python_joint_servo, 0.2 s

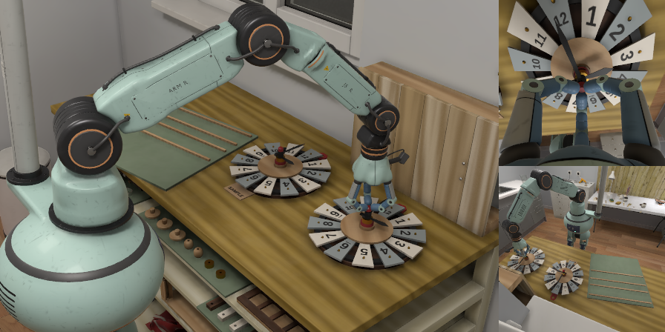R joints 19 55 74 2 46 109, 579 -202 83, 1 -1 -100, -63 -78 0, 9, tips 0 -12 131, 11 5 132, -11 6 132. Torso joints 318. Base. Camera -432 -1060 974, 52 68 -51, 79 -61 0
arm.servo_j([0.329, 0.963, 1.297, 0.029, 0.800, 1.905])
arm.gripper.move(0.009)
arm.move_thumb(0.000, -0.012, 0.131)
arm.move_index(0.011, 0.005, 0.132)
arm.move_middle(-0.011, 0.006, 0.132)
torso.move(0.318)
base.move(0.000, 0.000, 0.000)

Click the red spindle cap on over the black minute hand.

arm.servo_j([0.329, 0.966, 1.295, 0.030, 0.799, 1.905])
arm.gripper.move(0.000)
arm.move_thumb(0.000, -0.010, 0.129)
arm.move_index(0.008, 0.005, 0.130)
arm.move_middle(-0.008, 0.004, 0.131)
